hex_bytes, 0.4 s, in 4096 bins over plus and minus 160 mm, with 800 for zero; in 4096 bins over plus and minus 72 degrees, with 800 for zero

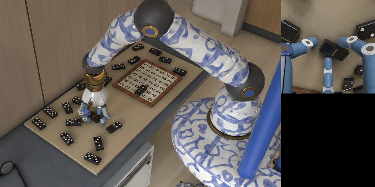R -114 969 916, 0 100 0, -73 0 68, 41, tips 0 -28 147, 24 14 147, -25 14 146. Base. Camera 995, 3 68 74, 100 -5 0

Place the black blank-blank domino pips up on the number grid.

800800800800800800CFA80084F8007C37E180083C7E1800800800800
